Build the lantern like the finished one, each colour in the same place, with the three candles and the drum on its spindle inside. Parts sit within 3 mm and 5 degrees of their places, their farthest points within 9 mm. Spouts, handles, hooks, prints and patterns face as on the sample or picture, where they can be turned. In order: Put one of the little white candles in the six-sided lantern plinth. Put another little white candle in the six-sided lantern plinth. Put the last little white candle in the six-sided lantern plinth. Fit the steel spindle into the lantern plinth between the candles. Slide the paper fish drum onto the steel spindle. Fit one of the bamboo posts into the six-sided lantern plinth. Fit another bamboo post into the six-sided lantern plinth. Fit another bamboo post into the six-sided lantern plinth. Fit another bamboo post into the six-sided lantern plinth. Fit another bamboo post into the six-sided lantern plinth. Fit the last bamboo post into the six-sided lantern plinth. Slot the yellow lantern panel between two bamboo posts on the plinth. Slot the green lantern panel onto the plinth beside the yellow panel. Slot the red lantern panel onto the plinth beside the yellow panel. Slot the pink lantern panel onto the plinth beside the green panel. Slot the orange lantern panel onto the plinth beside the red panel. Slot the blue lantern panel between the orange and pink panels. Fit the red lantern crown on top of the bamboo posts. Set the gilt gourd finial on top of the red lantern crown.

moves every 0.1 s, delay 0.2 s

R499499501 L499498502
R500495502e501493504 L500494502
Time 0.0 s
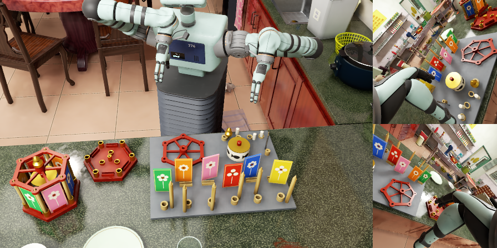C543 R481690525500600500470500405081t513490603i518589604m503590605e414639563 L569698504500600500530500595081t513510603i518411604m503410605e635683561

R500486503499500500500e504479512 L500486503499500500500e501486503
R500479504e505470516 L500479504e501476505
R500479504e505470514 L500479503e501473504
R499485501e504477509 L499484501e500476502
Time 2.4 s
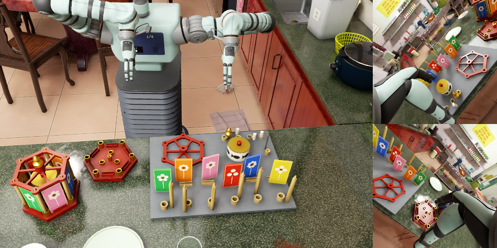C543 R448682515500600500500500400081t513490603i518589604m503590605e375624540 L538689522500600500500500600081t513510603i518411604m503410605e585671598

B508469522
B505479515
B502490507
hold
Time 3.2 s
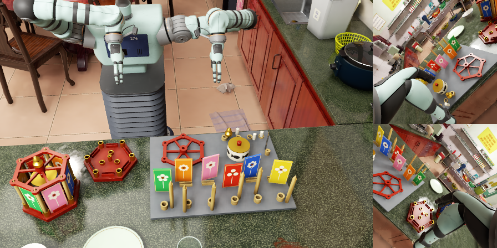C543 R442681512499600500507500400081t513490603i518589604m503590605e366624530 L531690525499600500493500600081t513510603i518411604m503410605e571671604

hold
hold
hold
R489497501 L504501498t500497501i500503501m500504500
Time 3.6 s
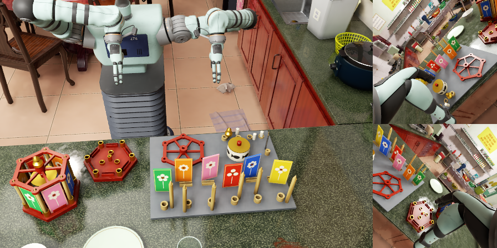C543 R441682512500600500507500400081t513490603i518589604m503590605e366624530 L531689524500600500493500600081t513510603i518411604m503410605e571671604

R476495500 L508505494500501500500t500491501i500509501m500509500
R464494500 L512514490500502500500t500488501i500511501m500512500
R457493500 L517524487500502499500t500488500i500512500m500512500
R453492500 L521532486499503499500t500489500i500511500m500512500
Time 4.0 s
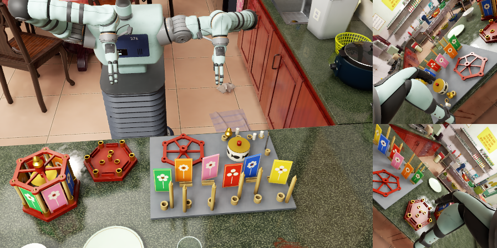C543 R430680511500600500507500400081t513490603i518589604m503590605e356625533 L536695521499600501495499600067t513501605i518421606m504420605e572673604

R452491500 L523536485499503500500t500489500i500511500m500512500
R452491499 L524537484500503500500t500493500i500507500m500508500
R452491499 L524537483499503499500t500489499i500505499m500502499
R452492499 L522537484499503499500t500499500i500502500m500502500
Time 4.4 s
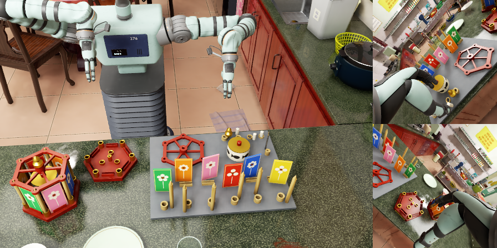C543 R412677511500600500508500400081t513490603i518589604m503590605e335630544 L545709514499600501499499600045t513490605i518432606m504432605e572679605

R451492500 L521538485499503500500t500497500i500504500m500504500
R451491500 L518540488499502500500t501490498i500508499
R452491500 L514541491499502499500t500499500i500502500m500501500e500519493
R452491499 L508535494t500493499i500505499m500503499e499522493
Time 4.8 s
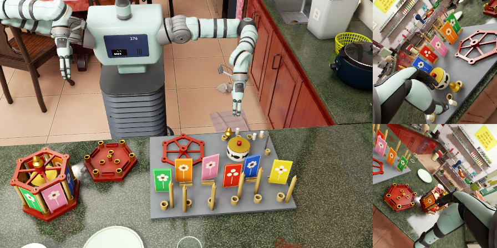C543 R390674511500600500508500400081t513490603i518589604m503590605e318640559 L554728507499600500503500600035t513484604i518437605m504436605e572683602

R452492499 L503526497500500500500t499504501i500497501m500501500
R453492500 L501514500
R456492500 Lm500499501
R464493500 Li500499500
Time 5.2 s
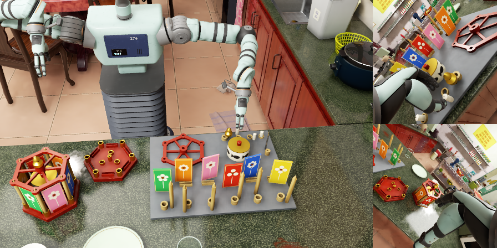C543 R370671510500600500508500400081t513490603i518589604m503590605e309651574 L557740505500600500504500600033t513483604i518438605m504437605e572690600

R475495500
R487496500
hold
hold
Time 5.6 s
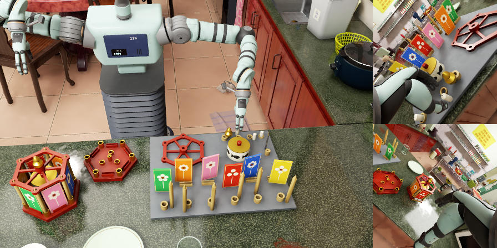C543 R358669510500600500508500400081t513490603i518589604m503590605e307655580 L557740505500600500504500600036t512485605i518437605m504436606e572691600

hold
hold
hold
L500497502
R500498502
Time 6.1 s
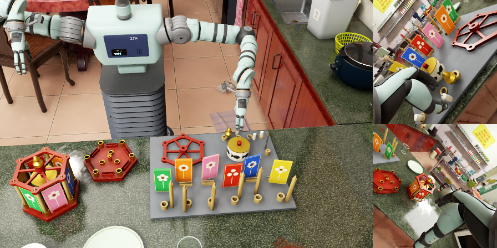C543 R358669510500600500507500400081t513490603i518589604m503590605e307655580 L557740505500600500504500600036t512485605i518437605m504436606e572691600

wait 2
R499498501 L499498501
hold
L500502501t500495500i500505500m500505500
L500509501t501495499i500503499m500502499
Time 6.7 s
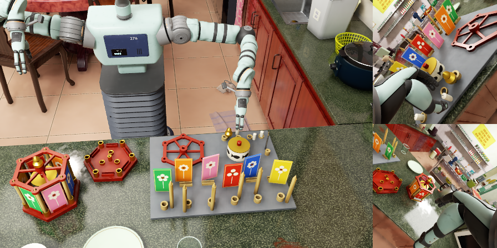C543 R358669510500600500507500400081t513490603i518589604m503590605e307655580 L557740505500600500504500600036t512485605i518437605m504436606e572690601

L500514500t500498500i500502500m500502500
L500514500499500499500t500498500i500501500m500501500
L500510501t500495500i500504500m500503500
L499504501500500500500t500499500i500501500m500501500
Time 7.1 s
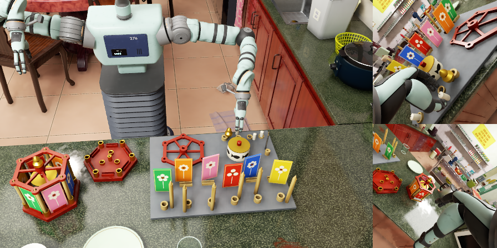C543 R358669510500600500507500400081t513490603i518589604m503590605e307655580 L557745505500600500504500600029t513481604i518440605m504439605e571694600

Lm500501500
Li500499500
hold
Lt500497500i501502500m499502500
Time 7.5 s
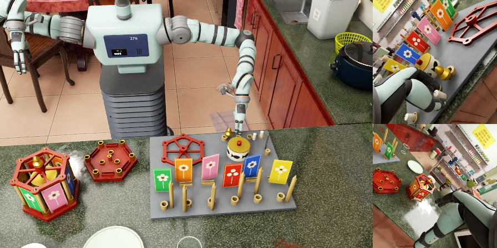C543 R358669510500600500507500400081t513490603i518589604m503590605e307655580 L557747505500600500504500600025t513480604i518442605m503441605e571695600

L500498501t500494499i501504499m500504498
Lt500494499i501504499
Lt501494499i500504499m500504498
Lt501495500i500504499m500504499
Lt501495500i500504499m500504499
Lt501495500i500504499m500504499
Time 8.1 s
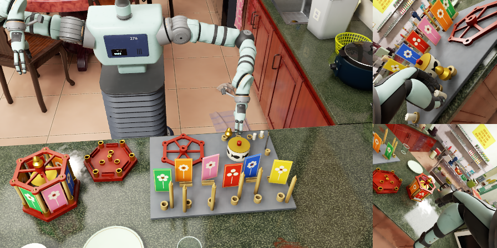C543 R358669510500600500507500400081t513490603i518589604m503590605e307655580 L557747505500600500504500600013t513472604i519447604m503446603e571695600

Lt501494499i500504499m500504498
Lt500493498i500504499
Lt500493498i499504499m500504499
Lm500503499
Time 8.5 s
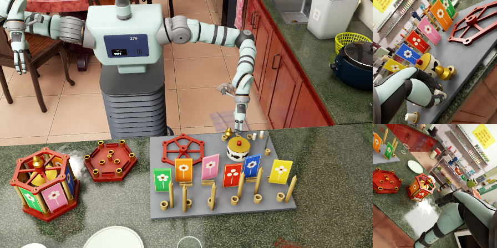C543 R358669510500600500507500400081t513490603i518589604m503590605e307655580 L557747505500600500504500600007t514469604i519450603m503450602e571695600

hold
hold
L500487501
L499475501
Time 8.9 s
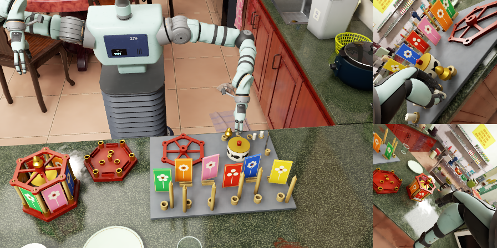C543 R358669510500600500507500400081t513490603i518589604m503590605e307655580 L557747505500600500504500600007t514469604i518450603m503450602e571695600

L494464500
L487457497500501500500
L475460493500502500500
L463467489500503500500e500477478
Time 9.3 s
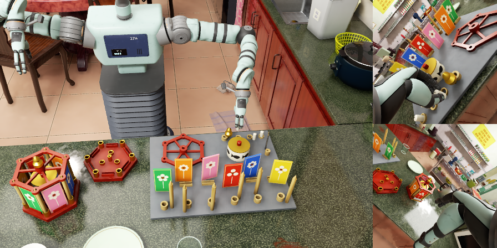C543 R358669510500600500507500400081t513490603i518589604m503590605e307655580 L554732504500600500505500600007t514469604i518450603m503450602e572685599

Re500504497 L456476487500503500500e499486472
Re499501498 L453485486500504501500e498502468
L452490486500504501500e496517463
L450495486500505501500
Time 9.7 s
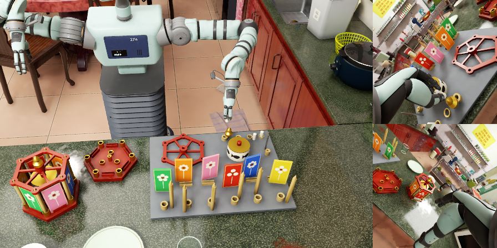C543 R358669510500600500507500400081t513490603i518589604m503590605e307656579 L539723499501600500509500600007t514469604i518450603m503450602e572679588

L449499485500505501500
L449500484500505500500
L450502484500506500500
L451503485500506501500
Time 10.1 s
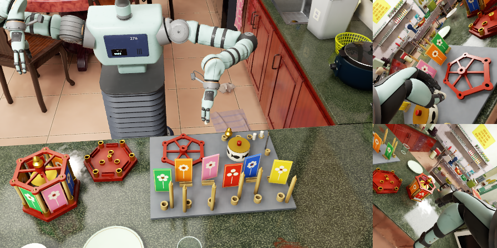C543 R358669510500600500507500400081t513490603i518589604m503590605e307656579 L516722493500600501515499599007t514469604i518450603m503450602e567690569

L451504486500505501500
L451504487499505501500
L451504486499505501500e467518463
L451505485500505500500e464516465
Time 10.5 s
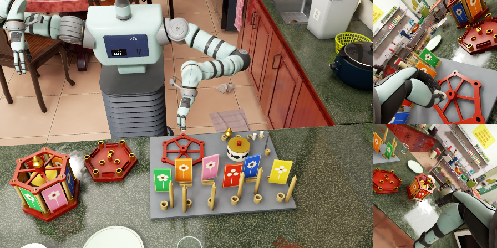C543 R358669510500600500507500400081t513490603i518589604m503590605e306656580 L494724486500600502524498597007t514469604i518450603m503450602e555697550

L451505486500505500500e463512468
L451505486500505501500
L452505486500505501500
L452505486499505501500
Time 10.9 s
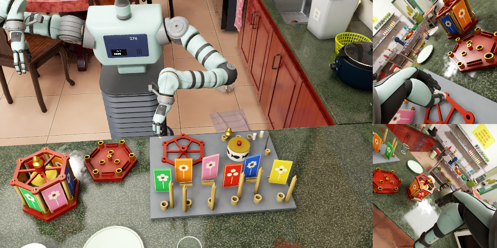C543 R358669510500600500507500400081t513490603i518589604m503590605e306656580 L472727479501600502531498595007t514469604i518450603m503450602e539702536

L452506486499505501500
L453507485500505501500
L453508485500504501500
L453509486499504501500
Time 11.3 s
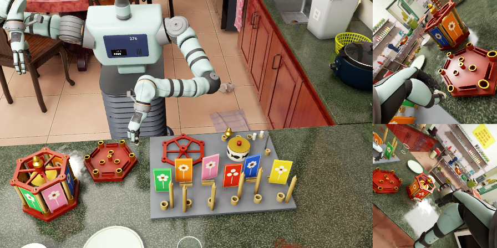C543 R357669510500600500507500400081t513490603i518589604m503590605e306656580 L447730471500600503539497592007t514469604i518450603m503450602e520704526

L454510486499504501500
L458512486499503501500
L469514490499502501500
L482515494
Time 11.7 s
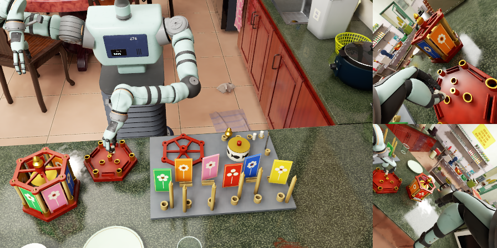C543 R357669510500600500507500400081t513490603i518589604m503590605e306656580 L428735466501600503544497590007t514469604i518450603m503450602e499704522

L493509497499501501500
L500502500
L502499501
hold
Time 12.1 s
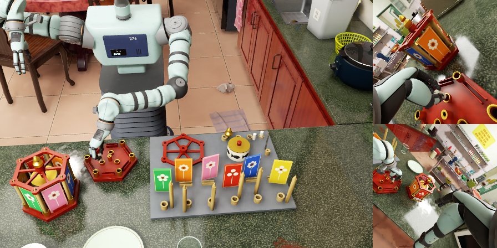C543 R358669510500600500507500400081t513490603i518589604m503590605e306656580 L420740463500600502546498589007t514469604i518450603m503450602e494705522

hold
hold
hold
L502498501
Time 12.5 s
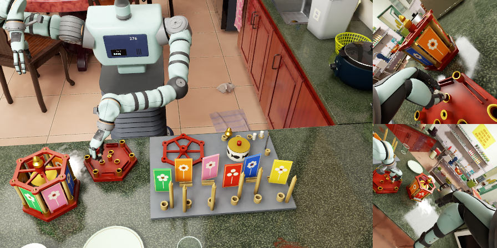C543 R357669510500600500507500400081t513490603i518589604m503590605e306656580 L420740463500600502546498589007t514469604i518450603m503450602e494705522

hold
hold
hold
L501502501501500501500
L502505501502500501500
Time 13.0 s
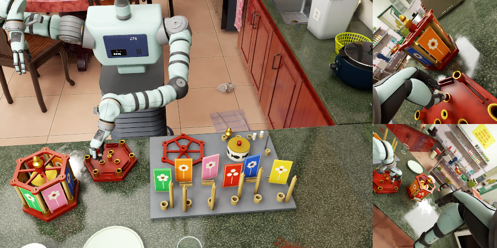C543 R357669510500600500507500400081t513490603i518589604m503590605e306656580 L421740463500600502546498589007t514469604i518450603m503450602e494705522

L502505502
L501504502
L501504501
L501505501
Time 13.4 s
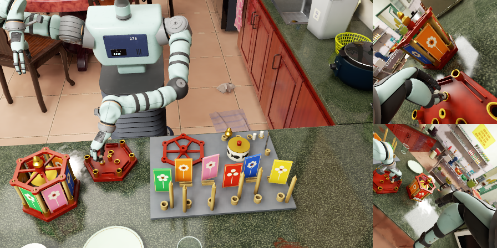C543 R357669510500600500507500400081t513490603i518589604m503590605e306656580 L421743463499600504546497589007t514469604i518450603m503450602e494706523

L501503501
L501501501
hold
L501500501501500500500
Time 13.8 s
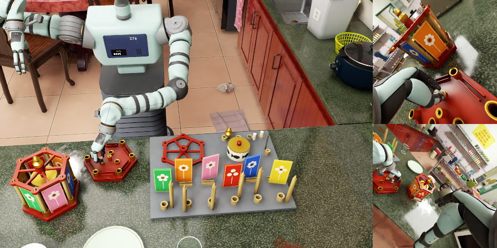C543 R357669510500600500507500400081t513490603i518589604m503590605e306656580 L421745463499600504546497589007t514469604i518450603m503450602e494707523

hold
hold
Lt500495498i500502499m500502499
Lt500498500i500501500m500501500
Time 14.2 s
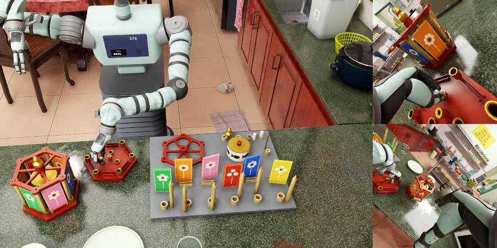C543 R357669510500600500507500400081t513490603i518589604m503590605e306656580 L421745463499600505546496589007t514469604i518450603m503450602e494707523

Lt500501500i500499500m500499500
Lt500501500i500499500
Lt500502500i500498500m500498500
Lt500503500i500497500m500497500
L501498501t500508500i500493501m500493501
Lt499514500i500486501m500486502
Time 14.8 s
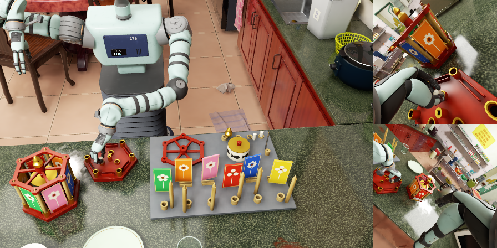C543 R357669510500600500507500400081t513490603i518589604m503590605e306656580 L421745463499600505546496589010t514471604i518449603m503448602e494707523

Lt499515500i500486501m500486502
Li500491501m500491502
hold
Lm501499501
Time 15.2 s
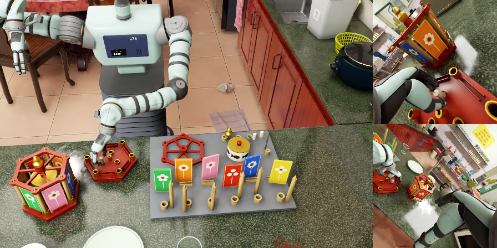C543 R357669510500600500507500400081t513490603i518589604m503590605e306656580 L421745463499600505546496589040t513486604i518434605m503434604e494707523

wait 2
Li499499500
hold
L501496501
L501488501
L501480502
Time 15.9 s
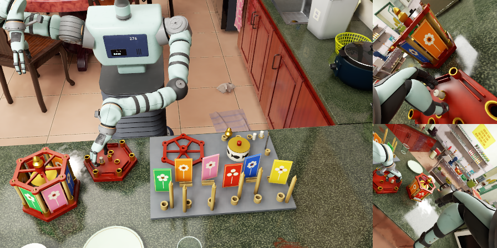C543 R357669510500600500507500400081t513490603i518589604m503590605e306656580 L421745463500600505546496589044t513489604i517432605m504433605e494707523

L503474504499500500500
L506473507498500500500
L509485511498500500500
L511499513498500500500
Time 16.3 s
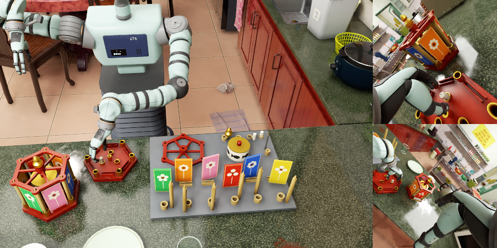C543 R357669510500600500507500400081t513490603i518589604m503590605e306656580 L422735464499600503546498589044t513489604i517432605m504433605e496703522

L508511510498500500500
L505517506498500499500
L503511503
L501502502500500500500
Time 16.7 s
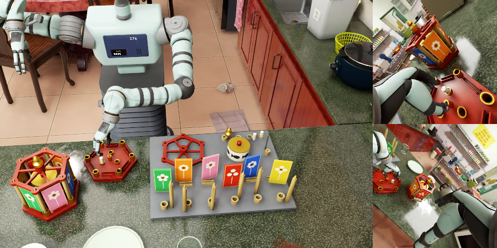C543 R358669510500600500507500400081t513490603i518589604m503590605e306656580 L425738468500600500546500589044t513489604i517432605m504433605e501707523

hold
hold
hold
L501501501
L501504500
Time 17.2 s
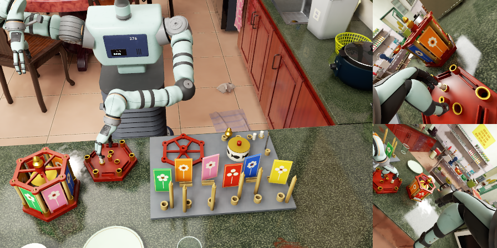C543 R357669510500600500507500400081t513490603i518589604m503590605e306656580 L425740468500600500546500589044t513489604i517432605m504433605e501708524

L501506500
L500506501
L501507501
L501508501i501501500
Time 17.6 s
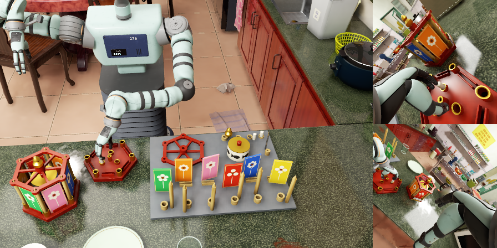C543 R357669510500600500507500400081t513490603i518589604m503590605e306656580 L425742468500600499546501589044t513489604i517432605m504433605e501709524

L501508501i501501501
hold
hold
L502508501
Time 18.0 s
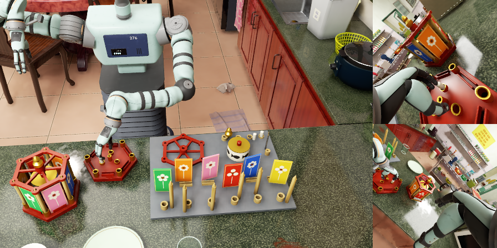C543 R358669511500600500507500400081t513490603i518589604m503590605e306656580 L425742468499600498546502589044t513489604i517432605m504433605e501710524

L503508502
L503508502
Li501501501
L502508501
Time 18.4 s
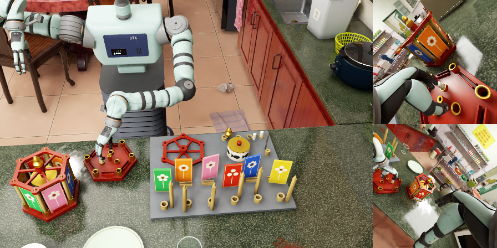C543 R358669510500600500507500400081t513490603i518589604m503590605e306656579 L426742468498600498546503589044t513489604i518432605m504433605e502710525

hold
L502507501
L501502501501500499500
L501497501500500500500
L502492501500500500500i500502500
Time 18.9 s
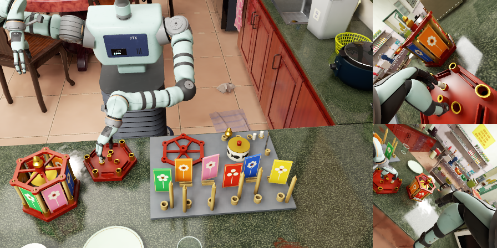C543 R357669510500600500507500400081t513490603i518589604m503590605e306656579 L426742468498600497546503589044t513489604i518432606m504433605e502710525

L505487502
L517487506i499500499
L530490508
L542492509
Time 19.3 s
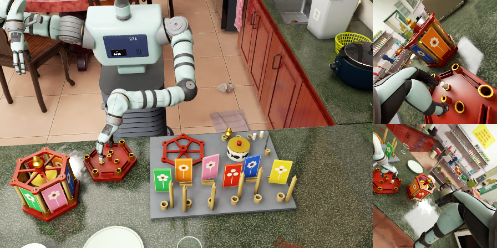C543 R357669510500600500507500400081t513490603i518589604m503590605e306656580 L429738469498600497546503589043t513489604i518434606m504433605e506709525

L549494510501501500500i500499500
L552495511
L552495512
L552495512501501499500
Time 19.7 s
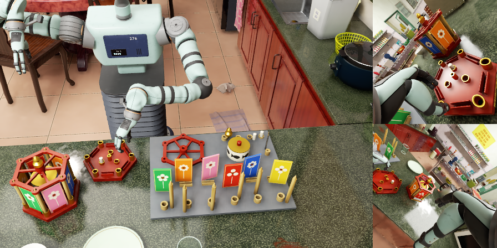C543 R358669510500600500507500400081t513490603i518589604m503590605e306656580 L449736473498600497547503588043t513489604i518433605m504433605e524709530

L552495511
L552496511501501500500
L553497511
L553497511500501500500
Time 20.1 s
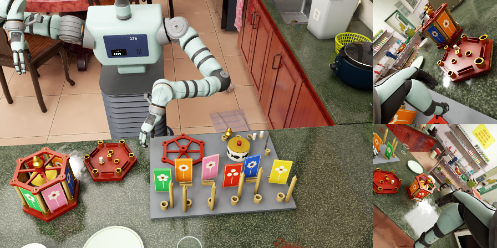C543 R357669510500600500507500400081t513490603i518589604m503590605e306656580 L472734478498600498548503588044t513489604i518433605m504433605e543707541

L552496511
L551496511501501499500
L551497511
L551497511501501500500
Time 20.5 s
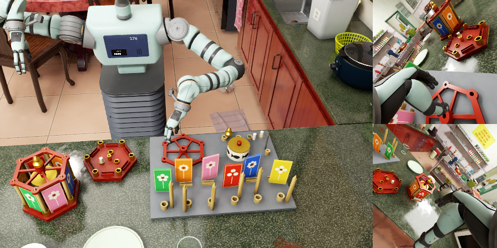C543 R358669510500600500507500400081t513490603i518589604m503590605e306656580 L495733482499600498549502587044t513489604i518433605m504433605e558702556

L551497511
L551496511500501499500
L551496511500501499500
L551497511e509490525
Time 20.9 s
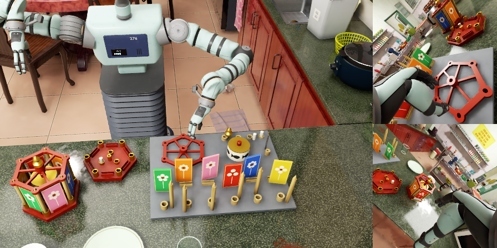C543 R358669510500600500507500400081t513490603i518589604m503590605e306656580 L521732487499600498551502586044t513489604i518433605m504433605e567694570

L551498511501501499500
R500499501 L551499512
L551500512
L551501511500501499500
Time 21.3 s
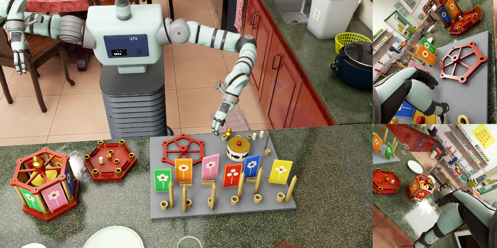C543 R358669510500600500507500400081t513490603i518589604m503590605e306656580 L541731491499600499552501585044t513489604i518433605m504433605e570689581

L550503511
L549508511501501499500
L546512511
L533516508
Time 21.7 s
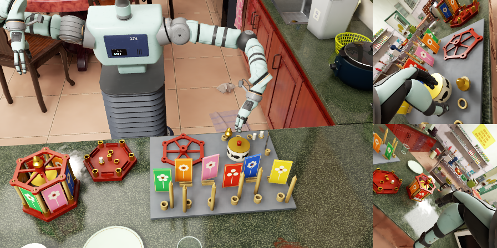C543 R358669510500600500507500400081t513490603i518589604m503590605e306656580 L564733495499600499553501585044t513489604i518433605m504433605e571689586

L519518505
L508512503
hold
L499499501
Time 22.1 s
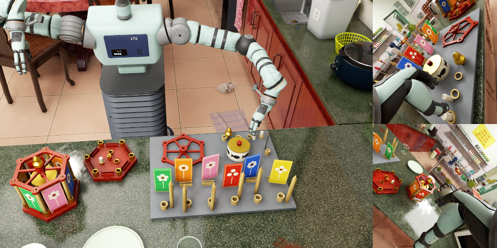C543 R358669510500600500507500400081t513490603i518589604m503590605e306656580 L575740497499600500553501585044t513489604i518433605m504433605e570694586

hold
hold
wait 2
L498498500
hold
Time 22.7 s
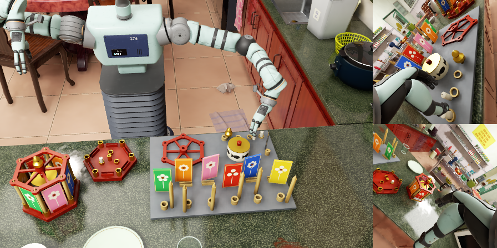C543 R358669510500600500507500400081t513490603i518589604m503590605e306656580 L575741497500600500553500585044t513489604i518433605m504433605e570694586

L499498501
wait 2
L499506501500501500500t500495500i500505500m500505500
L499513501
L500513501i500505500m500505500
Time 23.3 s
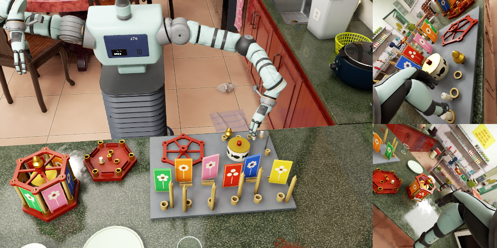C543 R358669510500600500507500400081t513490603i518589604m503590605e306656580 L574742497500600500554500584042t513488604i518433605m504433605e570695586

L500510502t500496500i500505500m500505500
L499505502t500496500i500504500
L499500501
Li500502500
